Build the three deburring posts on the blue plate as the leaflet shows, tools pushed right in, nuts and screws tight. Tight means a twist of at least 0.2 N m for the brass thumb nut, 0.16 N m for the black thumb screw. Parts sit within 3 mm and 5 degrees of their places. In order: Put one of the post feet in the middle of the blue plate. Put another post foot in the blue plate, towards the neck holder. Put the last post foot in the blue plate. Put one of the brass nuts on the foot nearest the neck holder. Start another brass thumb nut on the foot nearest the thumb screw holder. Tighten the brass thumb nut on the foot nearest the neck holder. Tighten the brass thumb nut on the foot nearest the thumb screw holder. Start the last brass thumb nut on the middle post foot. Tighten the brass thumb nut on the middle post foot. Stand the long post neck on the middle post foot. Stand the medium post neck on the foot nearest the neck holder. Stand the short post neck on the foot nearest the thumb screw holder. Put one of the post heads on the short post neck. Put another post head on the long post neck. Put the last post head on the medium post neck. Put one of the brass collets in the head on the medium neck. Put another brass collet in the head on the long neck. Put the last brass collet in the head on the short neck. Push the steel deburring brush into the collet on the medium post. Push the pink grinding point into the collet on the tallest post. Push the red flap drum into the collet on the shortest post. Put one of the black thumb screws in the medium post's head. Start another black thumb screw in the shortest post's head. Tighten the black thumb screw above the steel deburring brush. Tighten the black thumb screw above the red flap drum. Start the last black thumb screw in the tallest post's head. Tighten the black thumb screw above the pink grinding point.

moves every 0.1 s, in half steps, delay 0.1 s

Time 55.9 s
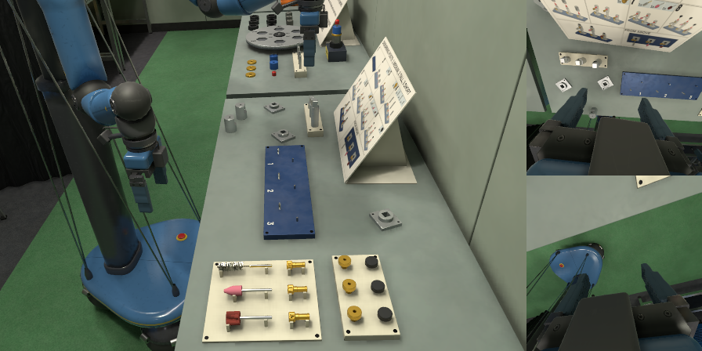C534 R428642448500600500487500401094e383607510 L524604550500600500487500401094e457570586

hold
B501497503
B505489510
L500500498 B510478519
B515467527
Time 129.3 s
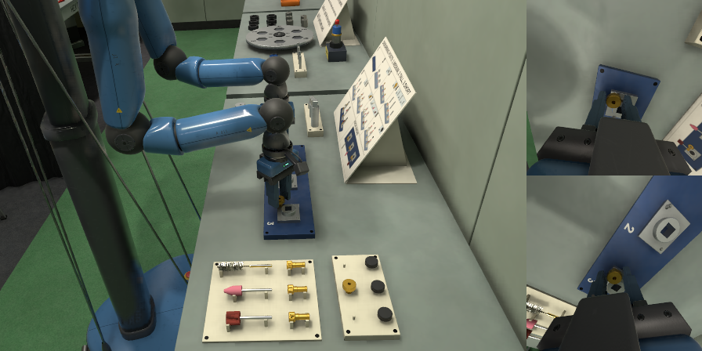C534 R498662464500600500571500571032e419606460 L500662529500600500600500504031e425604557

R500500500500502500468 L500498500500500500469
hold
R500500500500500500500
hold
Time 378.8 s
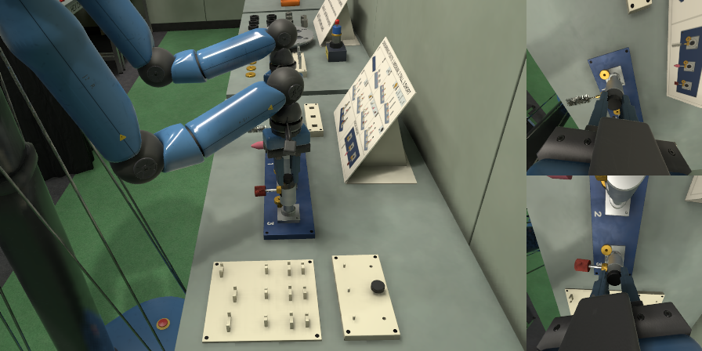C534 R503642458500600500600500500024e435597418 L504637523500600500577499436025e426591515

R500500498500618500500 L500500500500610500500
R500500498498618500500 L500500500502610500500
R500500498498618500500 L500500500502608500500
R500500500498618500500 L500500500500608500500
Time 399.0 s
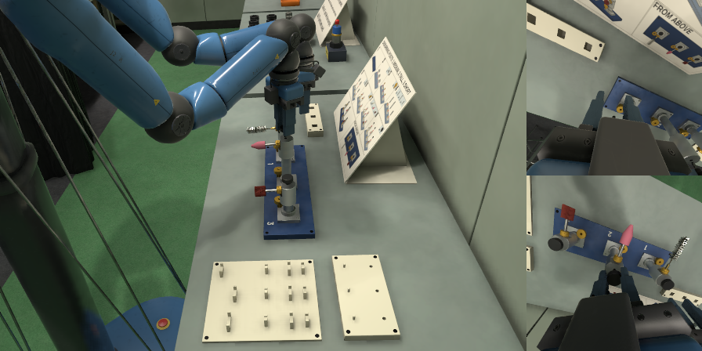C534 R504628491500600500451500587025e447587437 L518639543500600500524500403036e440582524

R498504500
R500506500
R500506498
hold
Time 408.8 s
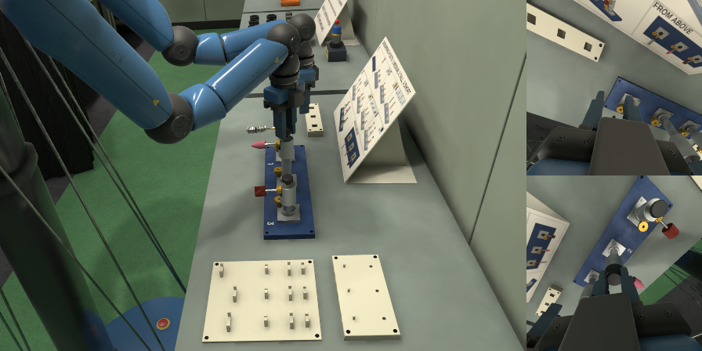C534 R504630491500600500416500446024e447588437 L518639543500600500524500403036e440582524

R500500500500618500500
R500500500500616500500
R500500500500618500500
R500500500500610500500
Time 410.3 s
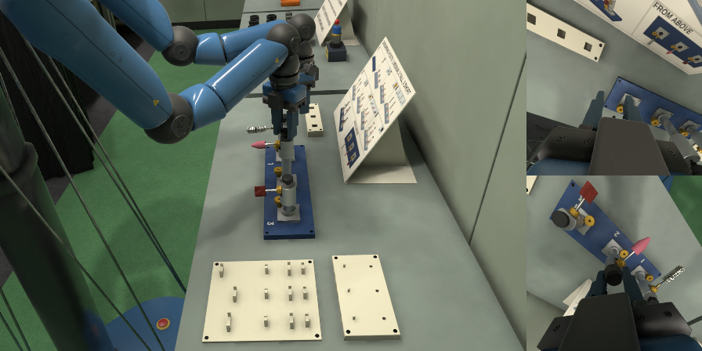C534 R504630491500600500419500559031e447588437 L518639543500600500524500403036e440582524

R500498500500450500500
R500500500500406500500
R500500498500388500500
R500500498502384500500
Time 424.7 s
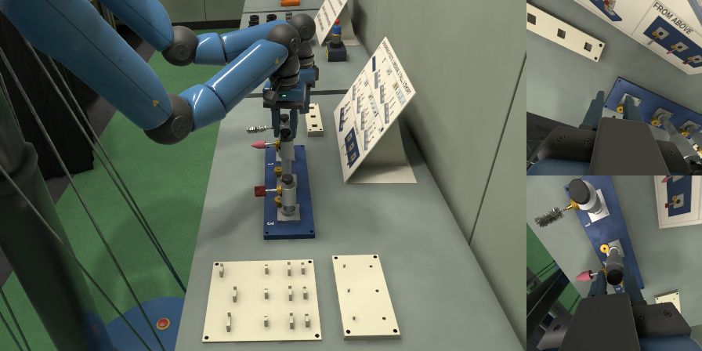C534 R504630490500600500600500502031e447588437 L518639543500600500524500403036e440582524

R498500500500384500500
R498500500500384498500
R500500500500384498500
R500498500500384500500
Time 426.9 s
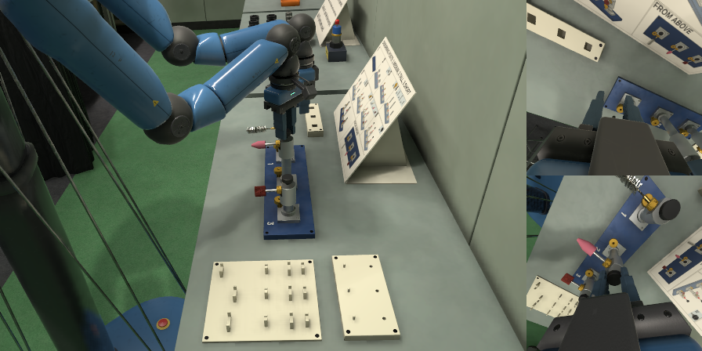C534 R504630491500600500581500559025e447588437 L518639543500600500524500403036e440582524

R500500498500614500500
R500500500500616500500
R500500500500616502500
R498500500500614502500
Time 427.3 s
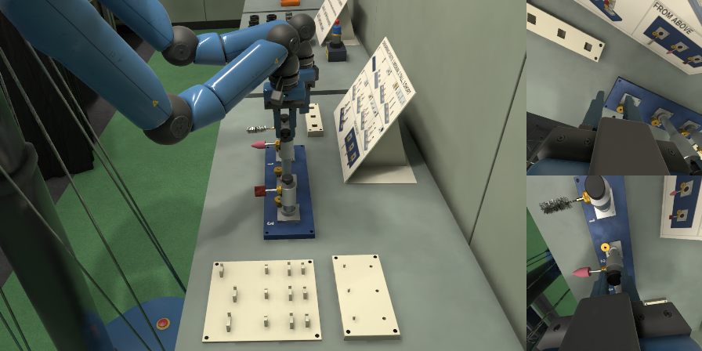C534 R504630491500600500597500475025e447588437 L518639543500600500524500403036e440582524

R498500498500614500500
R498500498500614500500
R500500500500614502500
R500500500500614502500
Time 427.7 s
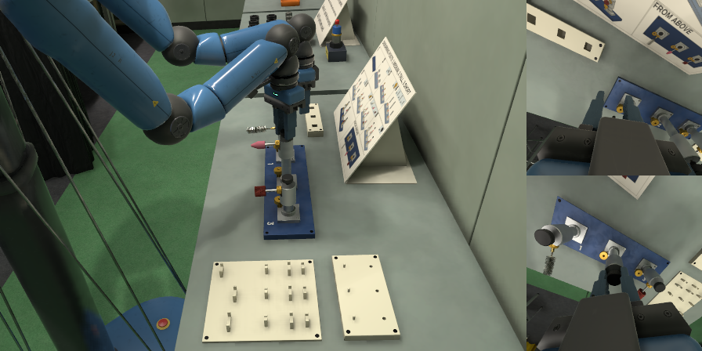C534 R504631491501600500544500410025e447588437 L518639543500600500524500403036e440582524

R498500500500616502500
R498500500500614500500
R498500500500614500500
R500500500502614500500
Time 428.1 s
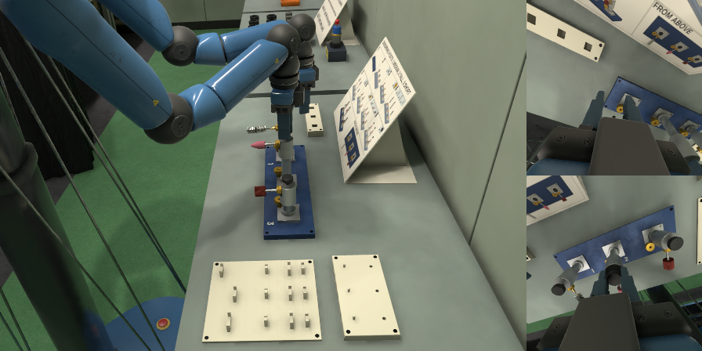C534 R504631491500600500459500409025e447588437 L518639543500600500524500403036e440582524

R500500500502614500500
R500500500500610500500
R500500500500582500500
R500500500500552500500
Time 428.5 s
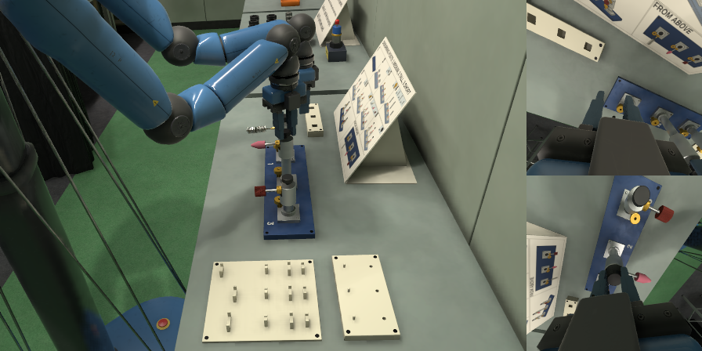C534 R504631491500600500404500472025e447588437 L518639543500600500524500403036e440582524

R500500500500540500500
R500500500500538500500
R498500500500538500500
R500500500500538500500
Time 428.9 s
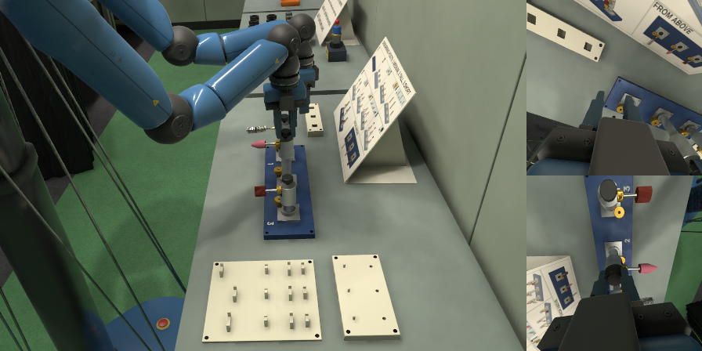C534 R504631491500600500400500497025e447588437 L518639543500600500524500403036e440582524

R500500500500538500500
R500500500500536500500
R500500500500524500500
hold
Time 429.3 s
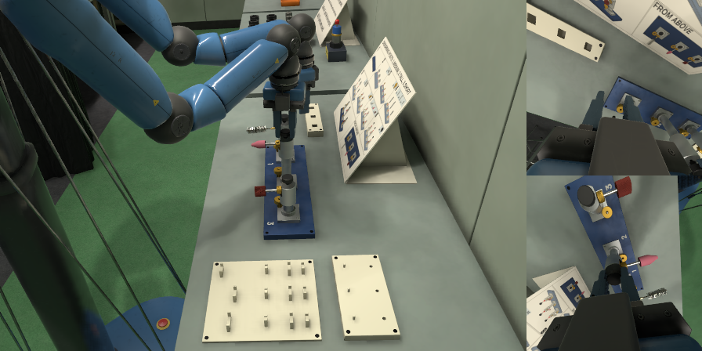C534 R504631491500600500403500523025e447588437 L518639543500600500524500403036e440582524

hold
R498500500500494500500
R498500500500486500500
hold
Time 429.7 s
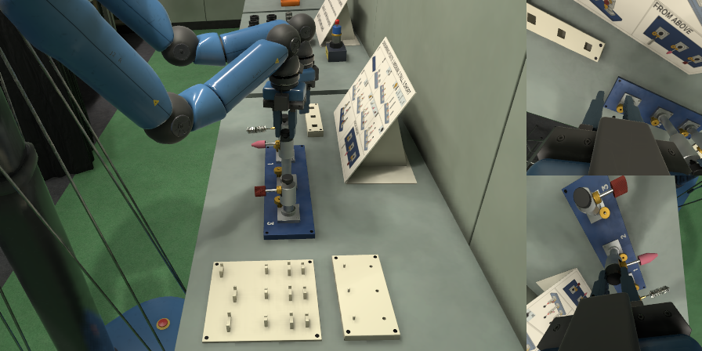C534 R504631491500600500402500520024e447588437 L518639543500600500524500403036e440582524

R500500498500496500500
hold
hold
R500500500500500500512
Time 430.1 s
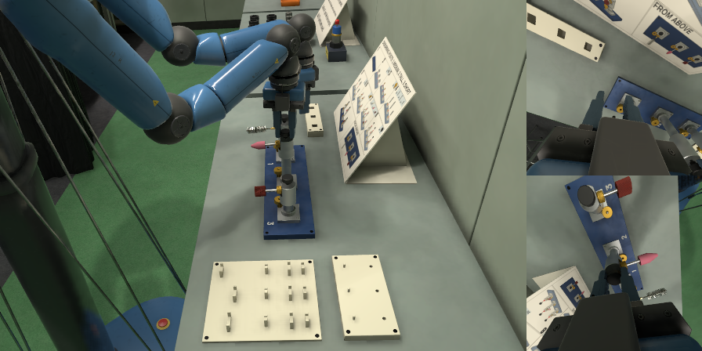C534 R504631491500600500402500517024e447588437 L518639543500600500524500403036e440582524

hold
hold
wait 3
R498500498 L498498500
R496498486 L489498505500498500500
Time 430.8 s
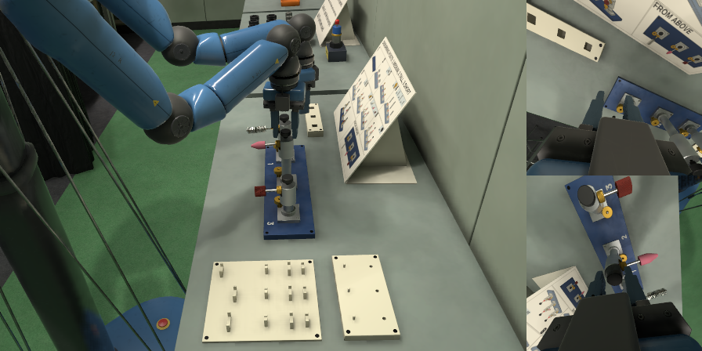C534 R504631491500600500402500517036e447588437 L518639543500600500524500403036e440582524

R495498472 L473496511
R494498465500498500500 L454492520500496500500
R493498463500494500500 L439488528500494500500
R500496470500482500500 L425488533500492500500
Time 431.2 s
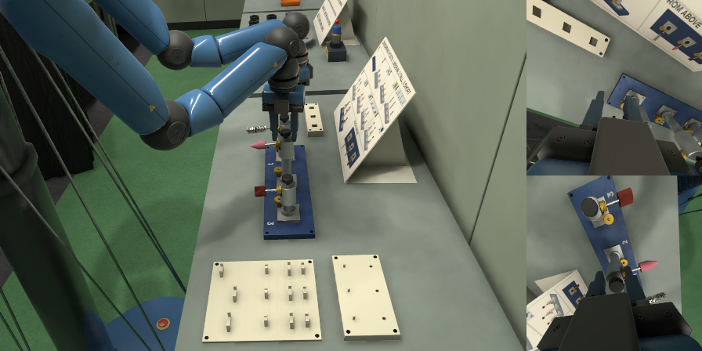C534 R503631485500600500401500516036e444591432 L511638546500600500527500404036e432587524

R505496477500468500500 L418488536500492500500
R510496479500454500500 L416488538500492502500
R513496478498444500500 L418488538500492502500
R515496478498438500500 L424488535500492502500
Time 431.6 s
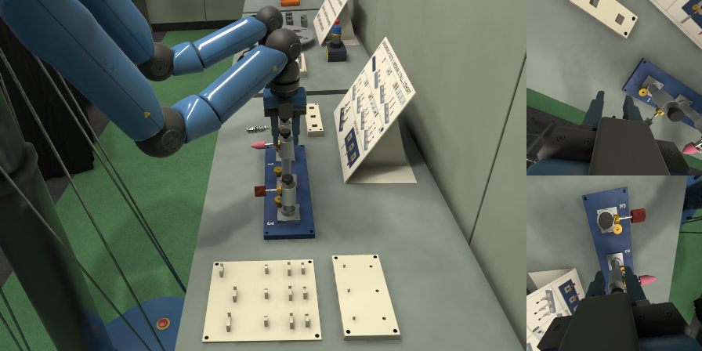C534 R505630479500600500402500482036e444591430 L491635556500600500533500406036e419593524

R515496478500436500500 L431490531500494500500
R516496480500438500500 L450492522500496500500
R516496482500438500500 L467494514
R518496482500438500500 L485498508
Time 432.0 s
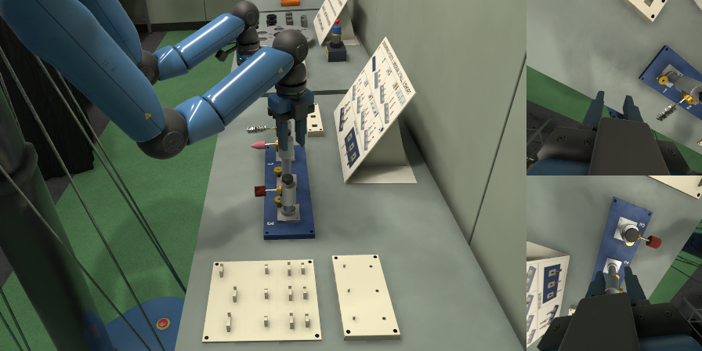C534 R508629475500600500417500443036e446591429 L480633561501600500536499407036e411596524

R518496482500438500500
R516496484500436500500
R516496484500436500500
R516496482500438500500
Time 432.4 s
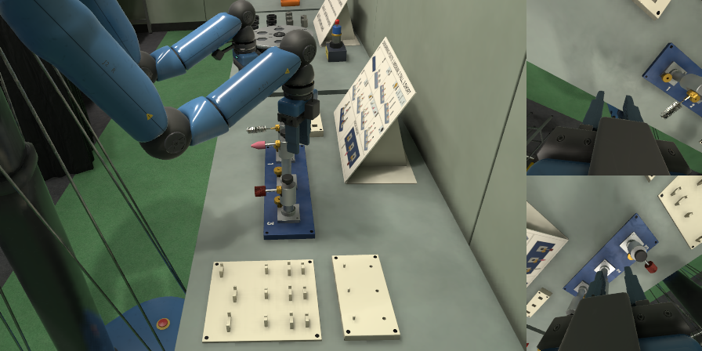C534 R512628471500600500453500412036e448590428 L479633561500600500536500407036e411596524

R516496482500438500500
R516496482500436500500
R514496484500438498500
R514496484500442498500
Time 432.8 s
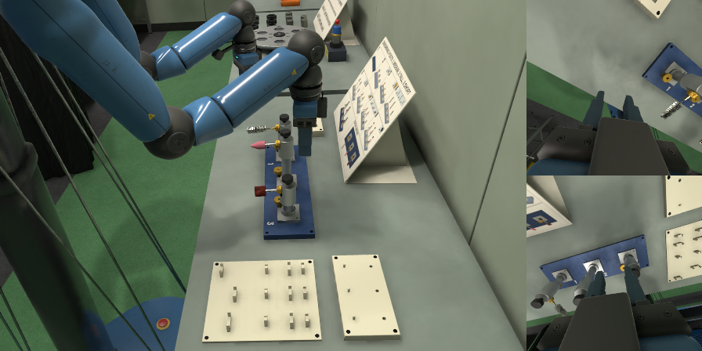C534 R515627467500600500500500400036e449590427 L479633561500600500536500407036e411596524

R514496484500448500500
R511496489500462500500
R505498493500476500500
R502498498500488500500
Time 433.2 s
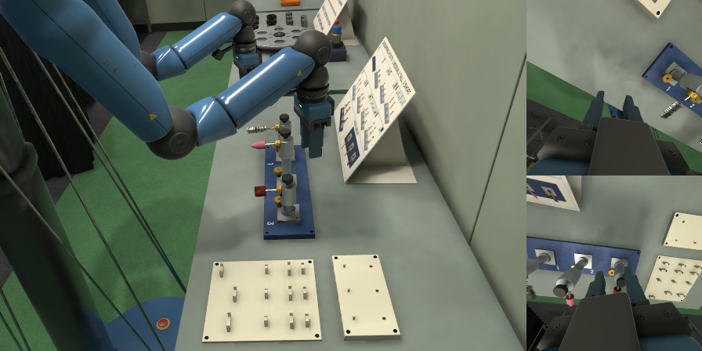C534 R518627464500600500533500406036e451590426 L479633561500600500536500407036e411596524

hold
R500500500
hold
hold
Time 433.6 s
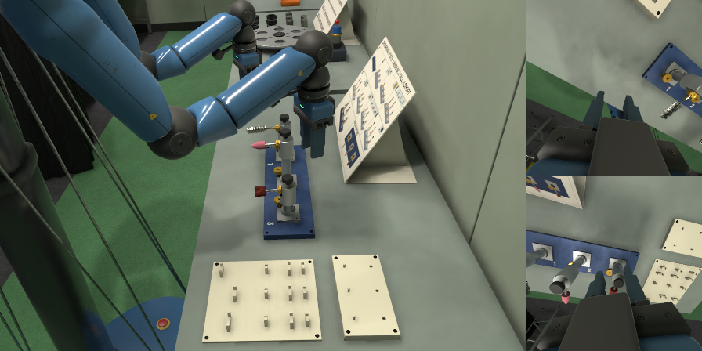C534 R518627464500600500537500407036e451590426 L479633561500600500536500407036e411596524

hold
hold
hold
hold
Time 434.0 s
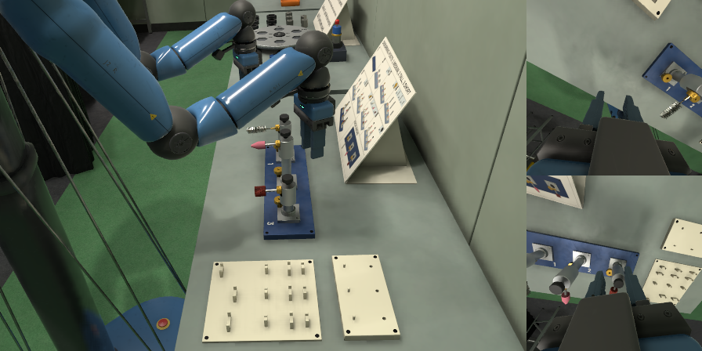C534 R518627464500600500536500407036e451590426 L479633561500600500536500407036e411596524

hold
hold
hold
hold
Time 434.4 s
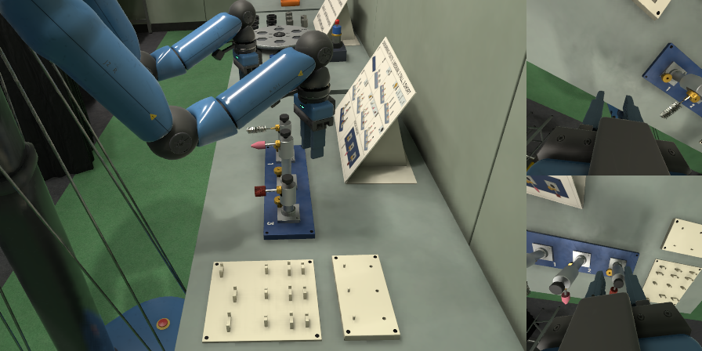C534 R518627464500600500536500407036e451590426 L479633561500600500536500407036e411596524

done
